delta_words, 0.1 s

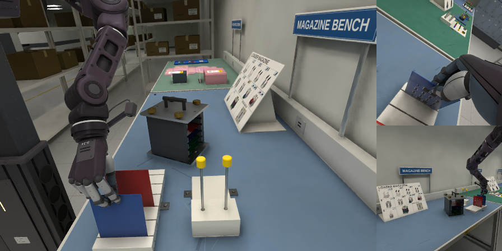R -157 285 304, 21 98 0, 0 0 -100, 0, tips 13 35 104, 20 43 105, 5 43 104, -8 33 51, -18 33 45. Base. Camera 415, -2 43 90, 100 6 0

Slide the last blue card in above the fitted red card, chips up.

R up 3 tipaway 0t506535477i494480489m499484489r500500499l500500499
